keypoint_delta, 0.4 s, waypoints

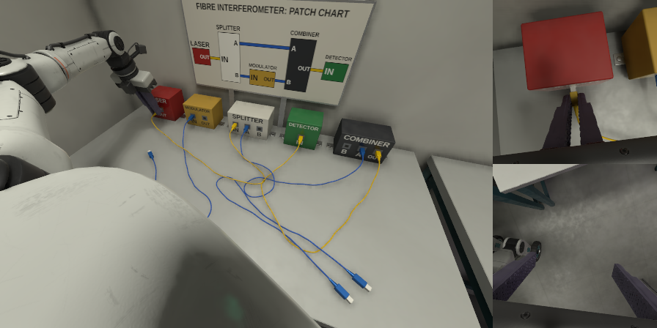R 534 221 -315, 0 100 0, 71 0 -71, 128. L -350 399 690, 10 95 29, 95 0 -32, 11. Base. Head 45 45. Camera 455, 0 71 71, 100 0 0

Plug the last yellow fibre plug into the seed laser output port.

R501500501 L506501519490500505511499498 B500500500
